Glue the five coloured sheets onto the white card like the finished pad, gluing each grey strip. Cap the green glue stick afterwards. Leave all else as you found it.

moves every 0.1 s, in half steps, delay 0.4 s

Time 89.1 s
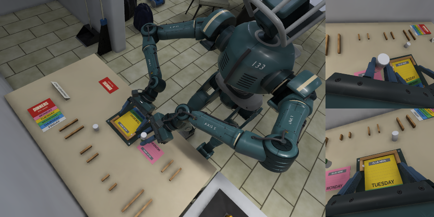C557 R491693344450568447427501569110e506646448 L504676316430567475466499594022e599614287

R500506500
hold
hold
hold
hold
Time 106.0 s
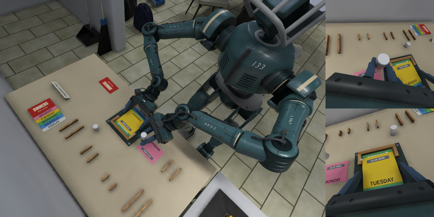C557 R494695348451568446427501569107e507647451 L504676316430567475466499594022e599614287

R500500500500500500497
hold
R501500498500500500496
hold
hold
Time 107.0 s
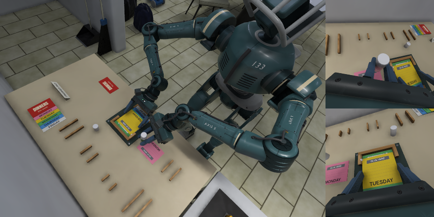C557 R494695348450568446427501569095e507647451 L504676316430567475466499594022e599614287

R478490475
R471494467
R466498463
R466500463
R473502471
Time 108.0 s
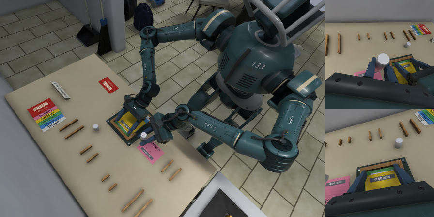C557 R484693336450568447427501569076e506646441 L504676316430567475466499594022e599614287

R505506504
R506504507
R509504510
R513504515
R518506519
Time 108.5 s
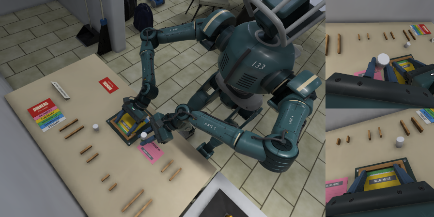C557 R484695336450568446427501569076e506647440 L504676316430567475466499594022e599614287

R516506518
R517506516
R516506518
R514506517
R513504515503500499534
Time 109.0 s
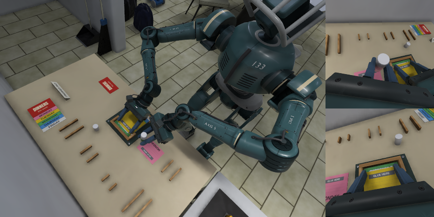C557 R487695339450568446427501569076e507648443 L504676316430567475466499594022e599614287

R510502511
R508496508
R507492510
R510486511
R518490519
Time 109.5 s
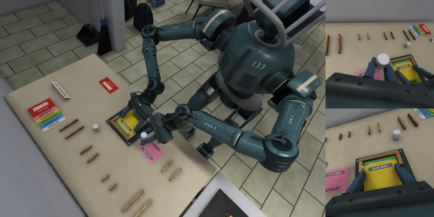C557 R490695343450568446427501569085e507648446 L504676316430567475466499594022e599614287

R524496524
R527500527
R527500529
R527500529
R526500526
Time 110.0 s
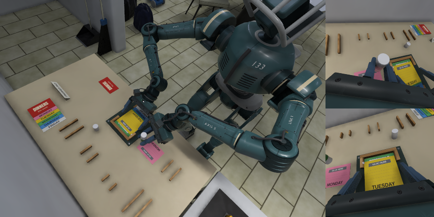C557 R494693346450568447427501569110e507647449 L504676316430567475466499594022e599614287

R518500519
R512500512
hold
hold
R500500500
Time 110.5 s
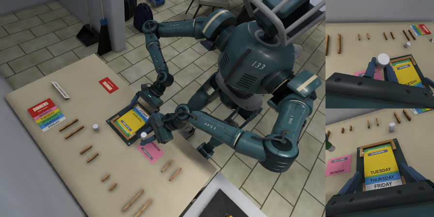C557 R501693354450569447427501569110e508647455 L504676316430567475466499594022e599614287

hold
hold
R500500500500500500460
R500500500500500500460
R500500500500500500460
R500500500500500500464
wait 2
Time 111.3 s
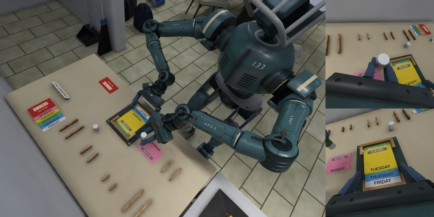C557 R502693355450569447427501569105e508647457 L504676316430567475466499594022e599614287

hold
hold
R498502499
hold
R499502497
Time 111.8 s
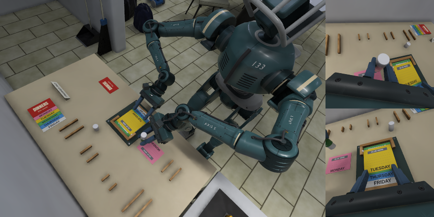C557 R502693355450569447427501569061e508647457 L504676316430567475466499594022e599614287

R499502497
R496502498
hold
R498502499
R498504499
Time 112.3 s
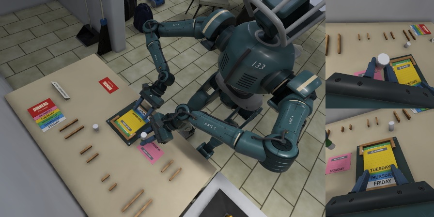C557 R502693355450569447427501569060e508647456 L504676316430567475466499594022e599614287

R499506497
R499508497
R497508497
R497508497
R495504496
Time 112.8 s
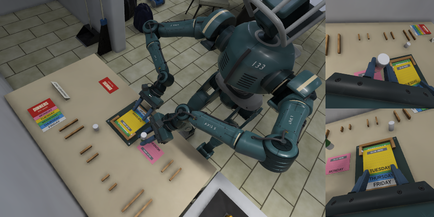C557 R501694354450569447427501569060e508647456 L504676316430567475466499594022e599614287

R492504494
R489504491
R489504491
R492504492
R492504492
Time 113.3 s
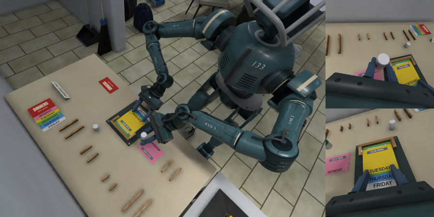C557 R500695353451569447427501568060e508648455 L504676316430567475466499594022e599614287

R492504492
hold
R497504497
hold
R497504497
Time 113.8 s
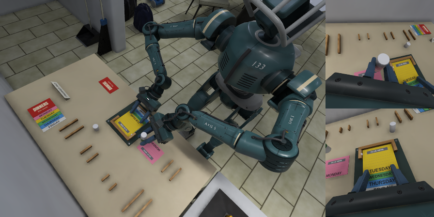C557 R498695351450568447427500569060e508648454 L504676316430567475466499594022e599614287

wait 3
R497496497
R495486498500500500508
R488470503
R479460513499500502514 L499500502
R463462525 L494500508500502500500
R444470534498500499514 L484502517500504500500
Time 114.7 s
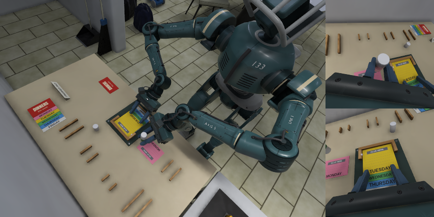C557 R498695351451569447427501568061e508648453 L504676316430567475466499594022e599614287

R428482545 L468504534500510500500
R421490551499500502515 L452508549500516500500
R418496552 L440508563500520500500
R418498552499500502510 L433508569498520499500
R421500551 L432510571498520499500
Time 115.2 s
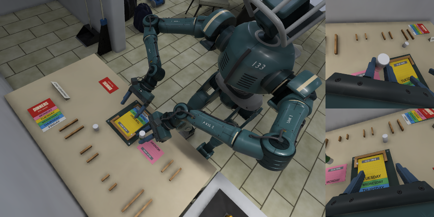C557 R487686356450568446427501568091e508642460 L501676318429567477468499595022e598614288

R426500549 L436512566500518500500
R442500538 L447514556500514500500
R460500526 L459516543500510500500
R479500513 L473514527
L485510513
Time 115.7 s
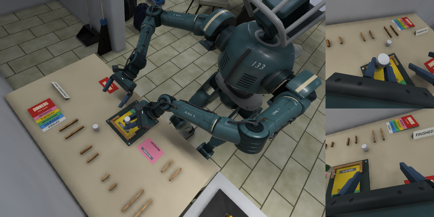C557 R466685370449567446427500568110e511636472 L485679336427568489485500599022e585618300

L494504504
R500500500 L499502502
hold
L500500500
hold
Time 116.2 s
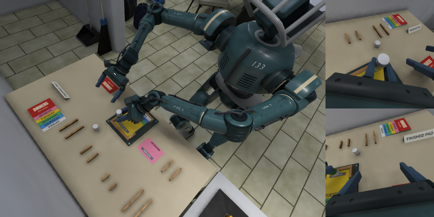C557 R458685375449567446427500568110e512634474 L476682344427568493491500600022e579622311

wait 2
L499502502498500499500
L497506501497500497500
L497512501495500496500
L497516501494500493500
L497520503494500493500
L497522501
